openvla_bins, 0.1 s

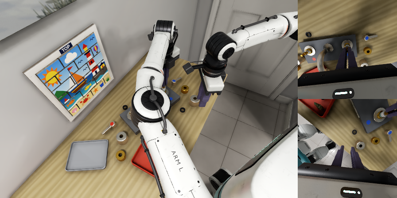R 213 6 653, 6 59 81, -1 -81 59, 26. L 68 -75 741, 6 59 81, 75 -56 35, 6. Base. Camera 660, -6 -59 -81

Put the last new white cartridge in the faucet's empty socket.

128 128 128 128 128 128 52 128 131 132 128 128 128 1 128 128 128
